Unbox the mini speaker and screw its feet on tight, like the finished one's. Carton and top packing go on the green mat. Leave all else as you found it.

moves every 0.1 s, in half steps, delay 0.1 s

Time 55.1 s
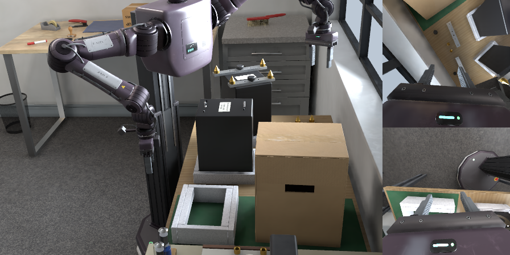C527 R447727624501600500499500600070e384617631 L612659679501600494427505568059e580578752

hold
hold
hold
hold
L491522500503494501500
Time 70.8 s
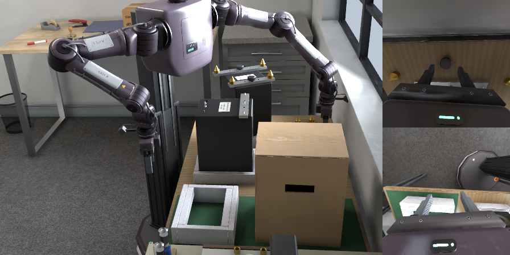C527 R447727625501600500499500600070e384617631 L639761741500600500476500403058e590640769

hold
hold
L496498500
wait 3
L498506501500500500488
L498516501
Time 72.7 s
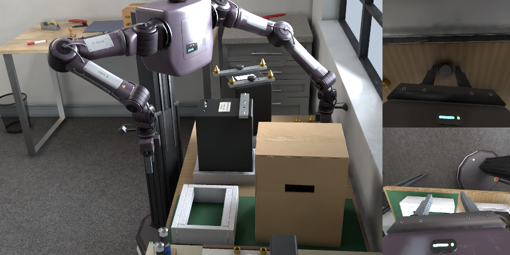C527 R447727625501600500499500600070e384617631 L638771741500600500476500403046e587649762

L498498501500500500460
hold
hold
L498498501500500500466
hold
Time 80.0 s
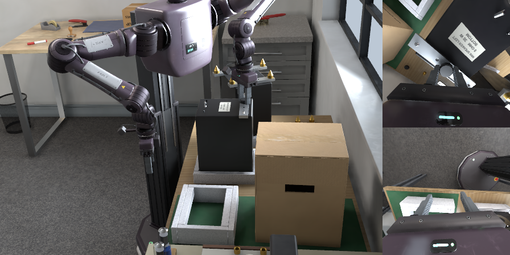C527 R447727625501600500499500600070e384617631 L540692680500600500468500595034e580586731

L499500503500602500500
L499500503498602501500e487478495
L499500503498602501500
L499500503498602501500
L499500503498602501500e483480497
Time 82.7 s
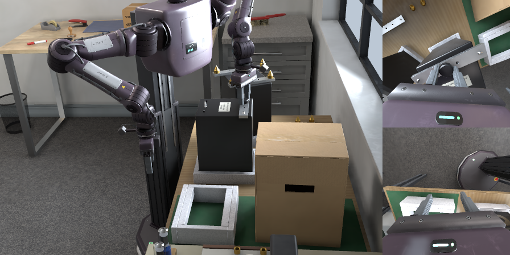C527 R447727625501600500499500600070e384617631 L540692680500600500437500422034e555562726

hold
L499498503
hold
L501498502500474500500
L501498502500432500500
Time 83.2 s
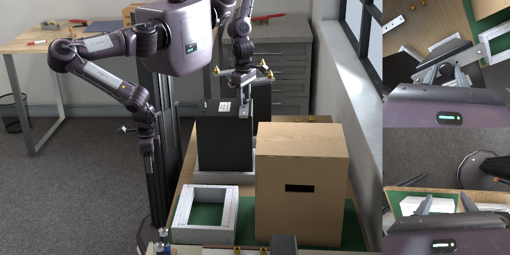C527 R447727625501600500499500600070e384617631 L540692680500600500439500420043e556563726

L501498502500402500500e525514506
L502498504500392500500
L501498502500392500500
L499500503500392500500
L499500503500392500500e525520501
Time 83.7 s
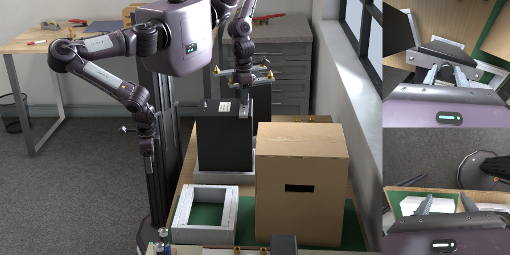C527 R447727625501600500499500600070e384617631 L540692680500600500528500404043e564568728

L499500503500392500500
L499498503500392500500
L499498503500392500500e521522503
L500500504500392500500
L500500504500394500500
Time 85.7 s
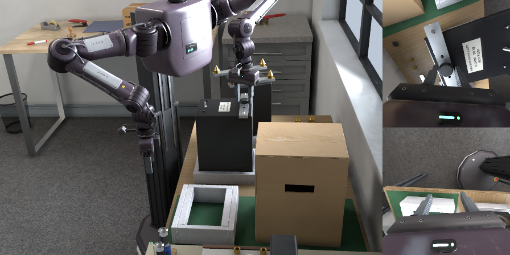C527 R447727625501600500499500600070e384617631 L540692680500600500405500531043e583592732

L499500503500392500500e505518497
L499500503502416499500
L499498503500460500500
hold
hold
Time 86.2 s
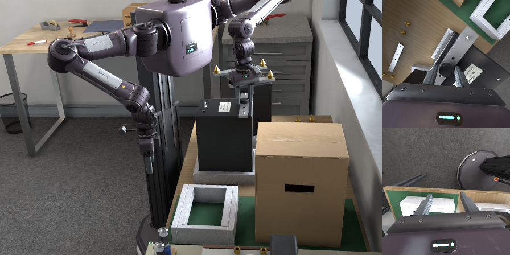C527 R447727625501600500499500600070e384617631 L540692680500600500407500463043e585595732

L500500504500502500482
hold
hold
hold
hold
hold
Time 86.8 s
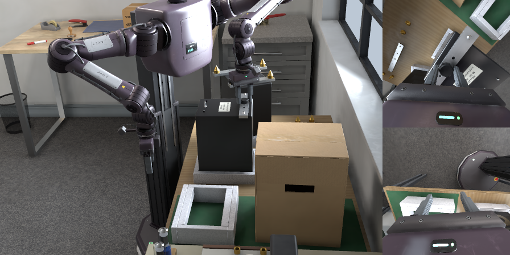C527 R447727625501600500499500600070e384617631 L540692680500600500407500464035e585595732

L501498502500524500500
L501498502500568500500
L501498502500598500500e491478495
L499498503500608500500
L499498503498608501500
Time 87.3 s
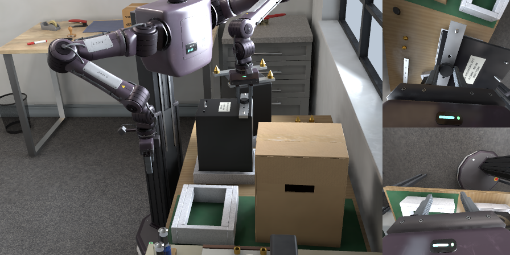C527 R447727625501600500499500600070e384617631 L540692680500600500402500517035e583592731

L499498503498608501500e488478499
L499498503498610501500
L499498503498610501500
L499498503498608501500e485476496
L499498503498608501500
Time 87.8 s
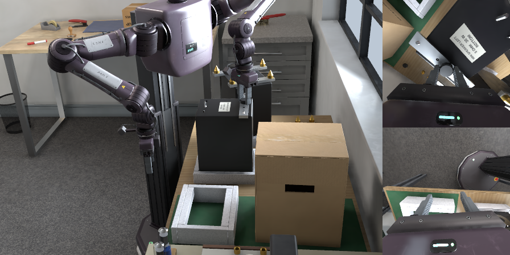C527 R447727625501600500499500600070e384617631 L540692680500600500465500594035e580586731

L497498504498610501500
L497498504498610501500e485478496
L497498504498608501500
L497498504498608501500
L498498505498610501500e481478498
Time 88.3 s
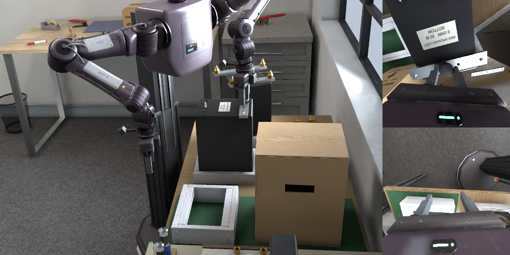C527 R447727625501600500499500600070e384617631 L540692680500600501562500578035e576580730

L498498505498610501500
L498498505498608501500
L498498505498608501500e480476496
L500498504498608501500
L500498504501610502500
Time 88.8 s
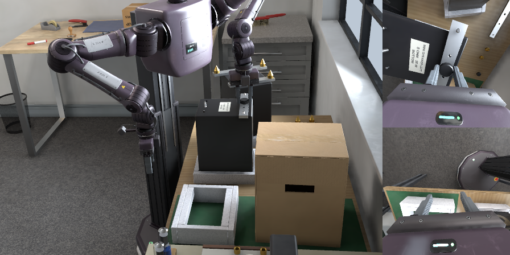C527 R447727625501600500499500600070e384617631 L540692680500600500599500486035e570573729

L500498504501608502500e476478496
L500498504501608502500
L500498504500608500500
L500498504500610500500e472480493
L500498504500610500500
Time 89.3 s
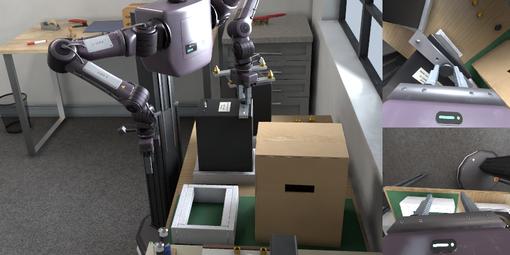C527 R447727625501600500499500600070e384617631 L540692680500600500539500408035e563567727

L500498504500608500500
L500498504500608500500e468480489
L502498504500608500500
L501498502500584500500
L501498502500540500500
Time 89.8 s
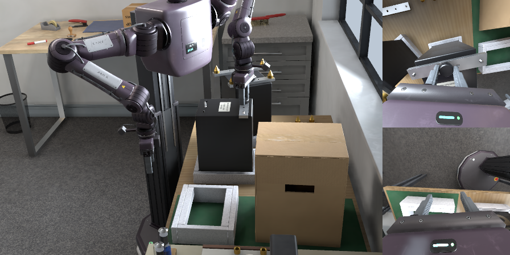C527 R447727625501600500499500600070e384617631 L540693680500600500442500418035e556563725

hold
hold
L499498503500500500500
L499498503500500500510
L501498502500500500508
hold
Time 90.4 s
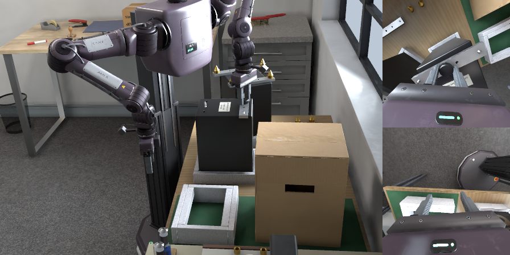C527 R447727625501600500499500600070e384617631 L540693680500600500434500424035e555563725

hold
hold
hold
L500500504500476500500
L498500505500434500500
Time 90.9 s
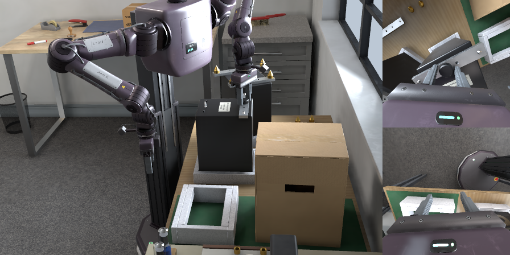C527 R447727625501600500499500600070e384617631 L540692680500600500440500420043e556563726

L499500503500404500500e524516504
L499500503500396500500
L499498503500394500500
L500498504500394500500
L499500503500394500500e523518502
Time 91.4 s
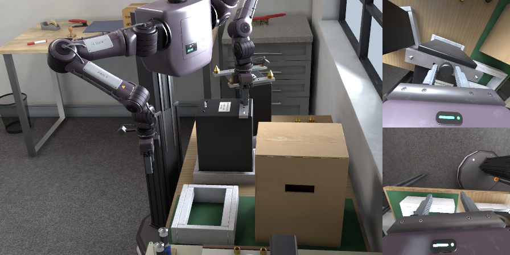C527 R447727625501600500499500600070e384617631 L540692680500600500532500405043e564568728

L499500503500394500500
L499498503500394500500
L500498504500394500500
L502500504500394500500e519520502
L499500503500396500500
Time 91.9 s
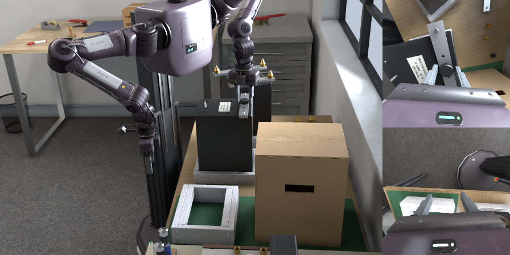C527 R447727625501600500499500600070e384617631 L540692680500600500597500477043e570574729

L499500503500396500500
L499498503500394500500e519522502
L500498504500394500500
L499500503500394500500
L499500503500394500500e513522500
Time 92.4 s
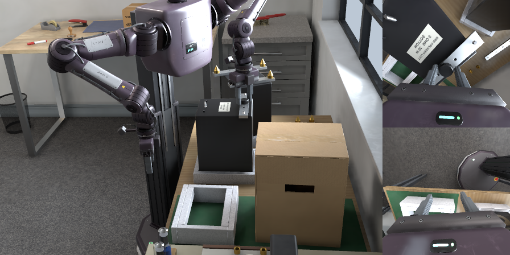C527 R447727625501600500499500600070e384617631 L540692680500600500572500569043e576580730

L499500503500396500500
L499498503501396502500
L499498503501394502500e513520500
L501500502502394499500
L502500504502394499500
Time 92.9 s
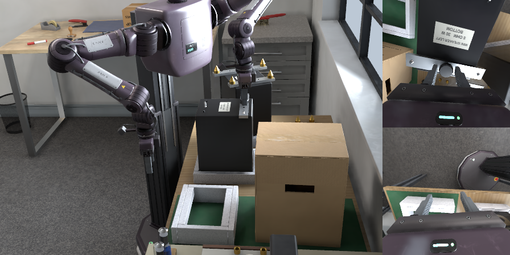C527 R447727625501600500499500600070e384617631 L540692680500600500480500598043e580586731

L499500503500394500500e512522503
L499498503500394500500
L499498503500396500500
L500500504500396500500e506518499
L500500504500418500500
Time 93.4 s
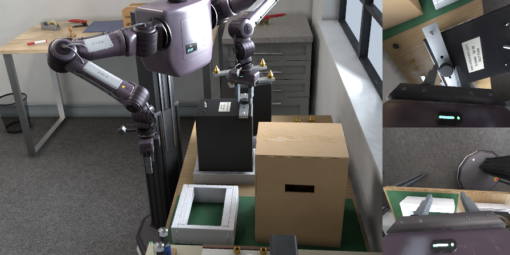C527 R447727625501600500499500600070e384617631 L540692680500600500407500536043e583592732

L499500503500460500500
L499498503
hold
L499498503500502500482
hold
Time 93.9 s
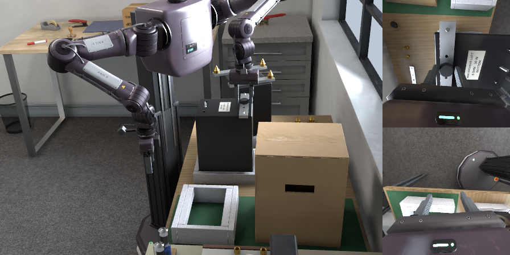C527 R447727625501600500499500600070e384617631 L540692680500600500402500519043e583593732

hold
hold
L500500504
hold
L500500504500522500500
L500500504500564500500
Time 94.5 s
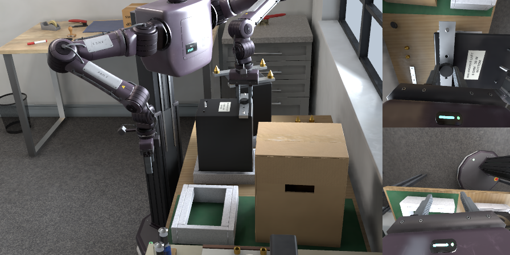C527 R447727625501600500499500600070e384617631 L540692680500600500402500521034e583592732

L500500504500592500500e488480494
L499500503500600500500
L499500503500602500500
L500500504498602501500e488480497
L499500503498600501500
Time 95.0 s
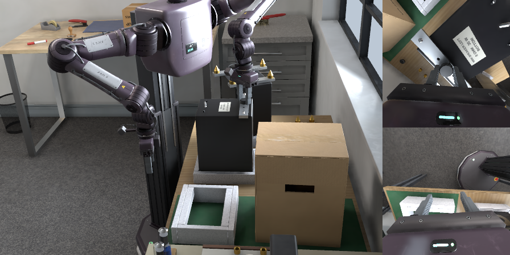C527 R447727625501600500499500600070e384617631 L540692680500600500454500589034e580587731

L499500503500600500500
L499500503500602500500e487480495
L499500503498602501500
L499500503498602501500
L499500503498602501500e482476495
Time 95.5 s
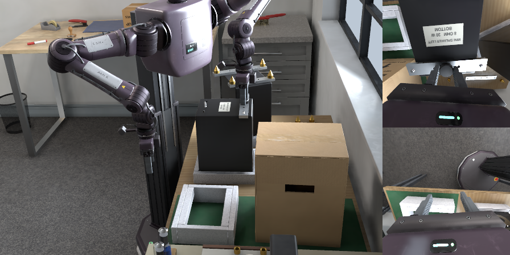C527 R447727625501600500499500600070e384617631 L540692680500600501546500589034e577582730

L499500503498602501500
L499500503498602501500
L499500503498600501500
L499500503498600501500e481478498
L499500503498602501500
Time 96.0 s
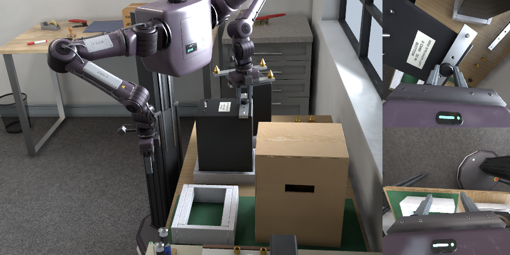C527 R447727625501600500499500600070e384617631 L540693680500600501599500513034e571575729

L499500503498602501500
L499500503499602503500e480480496
L499500503499602503500
L499500503499600503500
L499500503499600503500
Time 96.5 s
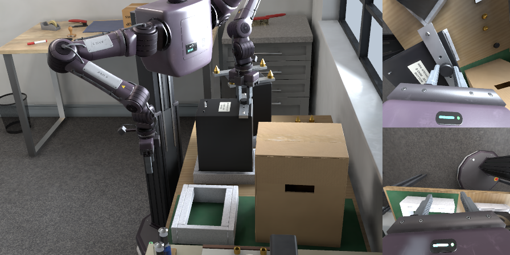C527 R447727625501600500499500600070e384617631 L540693680500600500566500425034e566570728

L499500503500602500500e474480492
L499500503500602500500
L499500503500602500500
L499500503500602500500e471482490
L499500503500602500500
